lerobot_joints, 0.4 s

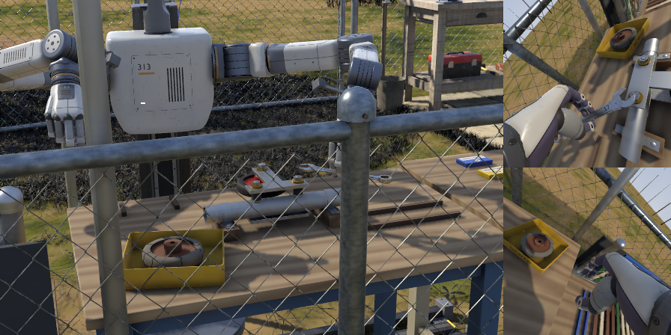R joints 99 47 -80 101 -111 82 -127, 609 -205 222, 0 0 -100, 100 0 0, 45, tips 15 17 124, 24 76 126, 6 77 125, -10 40 66, -21 39 59. L joints 104 61 -104 80 109 -54 -20, 635 359 142, 0 0 -100, -82 57 -1, 13, tips 14 -32 125, 24 -60 126, 6 -61 125, -11 -43 56, -22 -42 51. Torso joints 593. Base. Camera 2090 -86 651, -94 16 -31, 17 98 -2
{"right_j1.pos": 98.7, "right_j2.pos": 47.4, "right_j3.pos": -80.4, "right_j4.pos": 100.9, "right_j5.pos": -110.9, "right_j6.pos": 82.4, "right_j7.pos": -126.6, "right_grip.pos": 47, "right_thumb_x.pos": 14.7, "right_thumb_y.pos": 16.8, "right_thumb_z.pos": 124.1, "right_index_x.pos": 23.7, "right_index_y.pos": 76.2, "right_index_z.pos": 125.6, "right_middle_x.pos": 6.2, "right_middle_y.pos": 76.7, "right_middle_z.pos": 124.9, "right_ring_x.pos": -9.8, "right_ring_y.pos": 40.0, "right_ring_z.pos": 66.0, "right_little_x.pos": -21.3, "right_little_y.pos": 38.8, "right_little_z.pos": 59.3, "left_j1.pos": 104.3, "left_j2.pos": 61.0, "left_j3.pos": -103.7, "left_j4.pos": 80.2, "left_j5.pos": 109.1, "left_j6.pos": -54.4, "left_j7.pos": -20.3, "left_grip.pos": 14, "left_thumb_x.pos": 14.0, "left_thumb_y.pos": -32.1, "left_thumb_z.pos": 124.6, "left_index_x.pos": 23.9, "left_index_y.pos": -59.8, "left_index_z.pos": 125.7, "left_middle_x.pos": 6.4, "left_middle_y.pos": -60.8, "left_middle_z.pos": 125.4, "left_ring_x.pos": -10.5, "left_ring_y.pos": -42.7, "left_ring_z.pos": 56.1, "left_little_x.pos": -21.9, "left_little_y.pos": -42.0, "left_little_z.pos": 51.3, "t1.pos": 593.5, "forward.pos": 0.0, "left.pos": 0.0, "turn_left.pos": 0.0}

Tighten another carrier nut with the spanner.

{"right_j1.pos": 98.8, "right_j2.pos": 47.5, "right_j3.pos": -80.4, "right_j4.pos": 101.1, "right_j5.pos": -110.9, "right_j6.pos": 82.5, "right_j7.pos": -126.4, "right_grip.pos": 46, "right_thumb_x.pos": 14.8, "right_thumb_y.pos": 16.9, "right_thumb_z.pos": 124.2, "right_index_x.pos": 23.7, "right_index_y.pos": 76.2, "right_index_z.pos": 125.6, "right_middle_x.pos": 6.3, "right_middle_y.pos": 76.6, "right_middle_z.pos": 124.9, "right_ring_x.pos": -9.8, "right_ring_y.pos": 40.1, "right_ring_z.pos": 65.2, "right_little_x.pos": -21.0, "right_little_y.pos": 38.9, "right_little_z.pos": 58.5, "left_j1.pos": 100.7, "left_j2.pos": 47.9, "left_j3.pos": -99.9, "left_j4.pos": 72.3, "left_j5.pos": 115.8, "left_j6.pos": -57.5, "left_j7.pos": -31.7, "left_grip.pos": 0, "left_thumb_x.pos": 15.4, "left_thumb_y.pos": -46.6, "left_thumb_z.pos": 120.5, "left_index_x.pos": 22.6, "left_index_y.pos": -52.9, "left_index_z.pos": 123.5, "left_middle_x.pos": 6.0, "left_middle_y.pos": -54.8, "left_middle_z.pos": 123.1, "left_ring_x.pos": -10.7, "left_ring_y.pos": -43.0, "left_ring_z.pos": 55.8, "left_little_x.pos": -21.2, "left_little_y.pos": -41.1, "left_little_z.pos": 52.0, "t1.pos": 593.6, "forward.pos": 0.0, "left.pos": -0.2, "turn_left.pos": 0.0}
